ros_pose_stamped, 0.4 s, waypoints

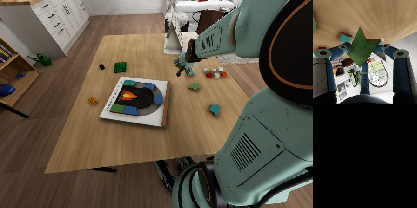R 512 -220 152, 64 -33 -69, 76 15 63, 57, tips 0 -44 147, 28 17 145, -28 17 145. Base. Head -26 54. Camera 73 178 522, 52 -26 -81, -44 -90 0
pose: {position: {x: 0.5118, y: -0.2202, z: 0.1522}, orientation: {x: 0.643, y: 0.659, z: 0.113, w: 0.374}}
gripper: {position: 0.0568}
thumb: {thumb_x: 0.0000, thumb_y: -0.0436, thumb_z: 0.1466}
index: {index_x: 0.0284, index_y: 0.0166, index_z: 0.1453}
middle: {middle_x: -0.0282, middle_y: 0.0165, middle_z: 0.1453}
base: {forward: 0.0000, left: 0.0000, turn_left: 0.000}
head: {pan: -0.457, tilt: 0.951}

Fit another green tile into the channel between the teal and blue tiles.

pose: {position: {x: 0.5568, y: -0.0779, z: 0.1367}, orientation: {x: 0.739, y: 0.572, z: 0.240, w: 0.262}}
gripper: {position: 0.0416}
thumb: {thumb_x: 0.0000, thumb_y: -0.0245, thumb_z: 0.1425}
index: {index_x: 0.0262, index_y: 0.0057, index_z: 0.1432}
middle: {middle_x: -0.0249, middle_y: 0.0038, middle_z: 0.1424}
base: {forward: 0.0002, left: 0.0001, turn_left: 0.000}
